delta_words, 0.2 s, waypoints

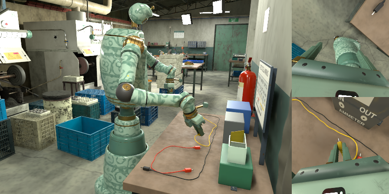R 285 454 1099, 45 87 21, 43 0 -90, 13. L 185 413 1691, 0 100 0, 3 0 -100, 110. Base. Camera 510, 0 23 97, 100 0 0

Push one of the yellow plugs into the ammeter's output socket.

R right 10 up 1 near 4 cw 9 close 13 L right 0
